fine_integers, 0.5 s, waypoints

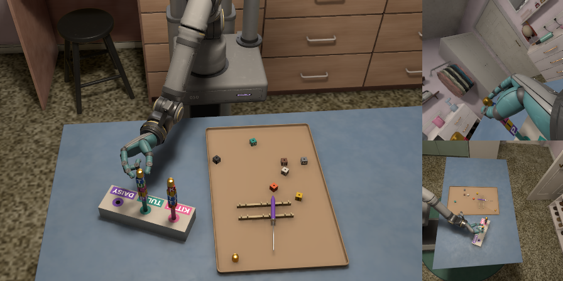R 623 -187 1015, 98 19 -5, 19 -98 0, 11, tips 13 23 105, 12 56 106, 5 36 62. Base. Camera 1356 -87 1852, -70 6 -71, 8 100 0
62326,-18693,101543,-21762,-2159,-20710,1057,1268,2306,10459,1230,5621,10587,533,3626,6176,0,0,0

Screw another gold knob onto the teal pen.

62418,-18886,101419,-17790,-7911,-16816,1023,1262,2323,10459,1216,5589,10584,528,3648,6203,-2,-3,-2
